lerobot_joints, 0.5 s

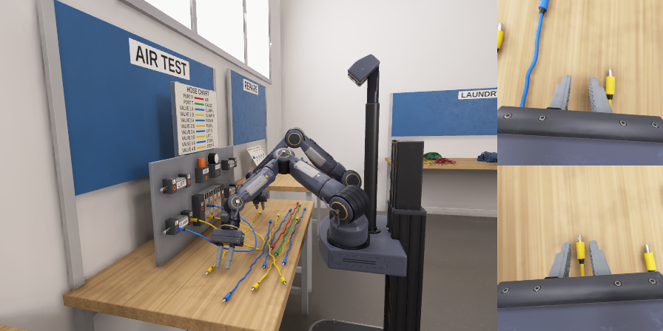R joints -27 54 -33 87 -35 54 118, 530 -285 44, 0 -57 -82, -100 0 0, 26. L joints -36 78 -82 98 36 37 54, 481 405 31, 0 58 -81, 100 0 0, 26. Torso joints 469. Base. Camera 98 1299 511, 30 -95 -14, -96 -29 -3
{"right_j1.pos": -26.6, "right_j2.pos": 54.3, "right_j3.pos": -33.4, "right_j4.pos": 87.3, "right_j5.pos": -35.0, "right_j6.pos": 54.3, "right_j7.pos": 118.1, "right_grip.pos": 24, "left_j1.pos": -36.4, "left_j2.pos": 77.9, "left_j3.pos": -82.1, "left_j4.pos": 98.5, "left_j5.pos": 36.1, "left_j6.pos": 36.7, "left_j7.pos": 54.4, "left_grip.pos": 24, "t1.pos": 468.6, "forward.pos": 0.0, "left.pos": 0.0, "turn_left.pos": 0.0}

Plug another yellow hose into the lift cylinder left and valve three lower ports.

{"right_j1.pos": -26.5, "right_j2.pos": 54.8, "right_j3.pos": -33.3, "right_j4.pos": 87.4, "right_j5.pos": -35.1, "right_j6.pos": 53.8, "right_j7.pos": 118.4, "right_grip.pos": 24, "left_j1.pos": -32.4, "left_j2.pos": 80.4, "left_j3.pos": -82.9, "left_j4.pos": 87.0, "left_j5.pos": 35.0, "left_j6.pos": 43.5, "left_j7.pos": 58.5, "left_grip.pos": 24, "t1.pos": 467.7, "forward.pos": 0.1, "left.pos": 0.0, "turn_left.pos": 0.0}
